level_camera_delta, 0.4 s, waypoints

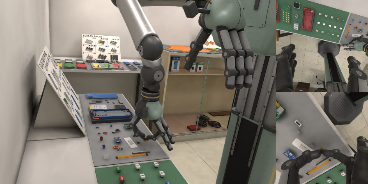R 62 393 711, 1 100 0, 95 -1 -30, 4, tips 0 -12 129, 23 89 140, 0 9 131, -23 89 140. L 163 92 480, 0 100 0, -45 0 90, 126, tips 0 76 145, 23 -74 147, 0 -74 147, -23 -74 147. Base. Camera 1282, 3 30 95, 100 -9 0

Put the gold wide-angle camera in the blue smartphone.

R485482512500502500497t500503498i500499501m500495497r500499501 L500500500500500500500 B500500500
